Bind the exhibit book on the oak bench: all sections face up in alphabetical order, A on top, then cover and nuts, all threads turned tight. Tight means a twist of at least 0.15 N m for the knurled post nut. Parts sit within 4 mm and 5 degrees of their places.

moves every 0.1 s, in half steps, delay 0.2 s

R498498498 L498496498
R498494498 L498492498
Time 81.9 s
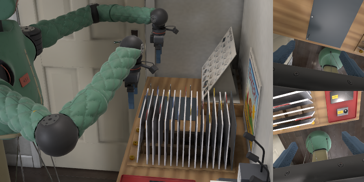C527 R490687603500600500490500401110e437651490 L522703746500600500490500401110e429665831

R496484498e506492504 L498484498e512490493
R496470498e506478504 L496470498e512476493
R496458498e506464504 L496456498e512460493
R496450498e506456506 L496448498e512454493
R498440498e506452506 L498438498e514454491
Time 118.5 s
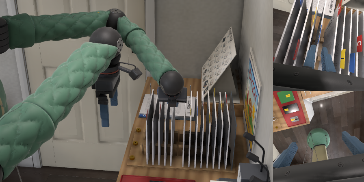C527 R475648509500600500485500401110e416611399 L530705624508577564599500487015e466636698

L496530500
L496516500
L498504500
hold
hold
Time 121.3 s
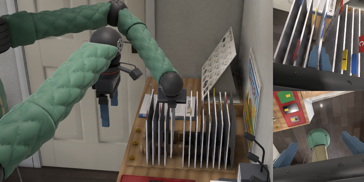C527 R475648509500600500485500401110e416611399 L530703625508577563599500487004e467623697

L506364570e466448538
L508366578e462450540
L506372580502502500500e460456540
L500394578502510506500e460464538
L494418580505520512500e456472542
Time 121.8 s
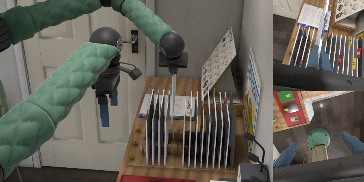C527 R475648509500600500485500401110e416611399 L532669639508577563599500487004e457605709

L484456579507532520500e456466536
L480480579509542526500e454468537
L476500573514544531500e464486530
L476508571518542535500e471500526
L476516569522542537500
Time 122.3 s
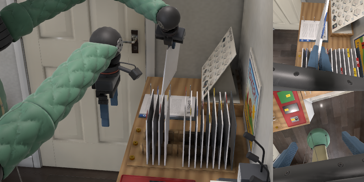C527 R475648509500600500485500401110e416611399 L530653659513576564593513466004e443596722

L478520569524542535500
L478524571528542533500
L478526569530542530500
L478534569532542528500
L478544571533542526500
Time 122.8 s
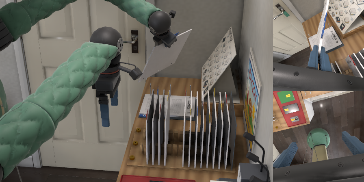C527 R475648509500600500485500401110e416611399 L525658679517567572565548441004e432598732

L480558571535542524500
L482572569537540522500e468552530
L482592567539542518500
L484608565539540516500
L485620557541542512500e490538509
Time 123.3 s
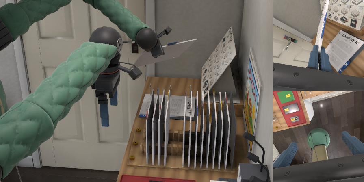C527 R475648509500600500485500401110e416611399 L521672697533549581528576442004e420607742

L488626545540540508500e510532497
L494632530542540506500e535528484
L497636518542540504500e560532469
L500630506538534502500e580540456
L500628498536526498500e589556445
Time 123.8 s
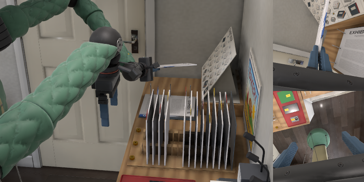C527 R475648509500600500485500401110e416611399 L519704711560524577503595468004e415618746

L502618496530516496500
L500604496524510497500
L498572496516504499500
L496542496e533540472
L496514496e513526487
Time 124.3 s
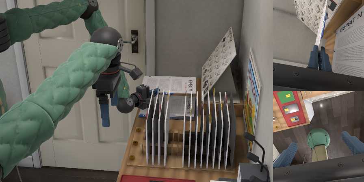C527 R475648509500600500485500401110e416611399 L520735712575503566500600496004e433631735

L496502500502500498500
hold
L500494498
hold
L498494498502500498500
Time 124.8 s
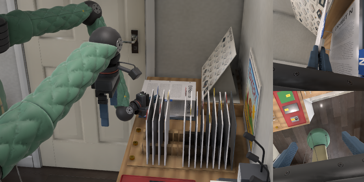C527 R475647509500600500485500401110e416611399 L519741712575501566500600499004e435636732

hold
Le504512496
hold
L498496500e498514500
L500498498500502498500e494518502
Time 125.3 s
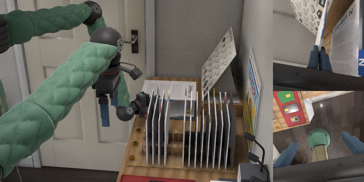C527 R475648509500600500485500401110e416611399 L520741711575500566500600499004e435636733

L498506498498502498500e496522500
L498516498496502500500e498526498
L498524500492500500500e494530500
L498530502486500501500e488536503
L498532502484500501500e484536505
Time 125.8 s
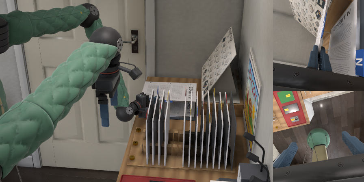C527 R475648509500600500485500401110e416611399 L520743711576502565500600497004e431640735

L498530502484500501500e484532505
L496522500488500501500e488528503
L498512500494500500500e500520496
L498504498
hold
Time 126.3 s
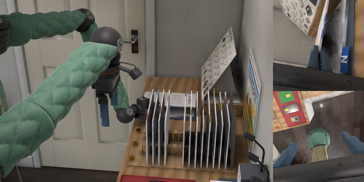C527 R475648509500600500485500401110e416611399 L520752712576513564498599483004e425647738

hold
hold
L498494498500500500540
L498496500500500500540e502512496
L498496500500500498540e502514496
